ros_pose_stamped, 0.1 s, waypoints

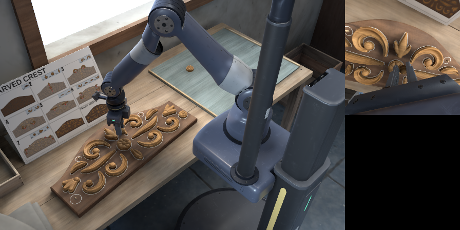R 429 283 82, 0 -1 -100, 63 -78 0, 21. Base. Camera -435 801 1136, 53 -48 -70, -67 -74 0
pose: {position: {x: 0.4289, y: 0.2835, z: 0.0819}, orientation: {x: 0.943, y: 0.331, z: -0.004, w: 0.003}}
gripper: {position: 0.0210}
base: {forward: 0.0000, left: 0.0000, turn_left: 0.000}

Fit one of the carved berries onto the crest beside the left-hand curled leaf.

pose: {position: {x: 0.4515, y: 0.3979, z: 0.0819}, orientation: {x: 0.944, y: 0.330, z: -0.002, w: 0.000}}
gripper: {position: 0.0000}
base: {forward: 0.0001, left: -0.0002, turn_left: 0.000}
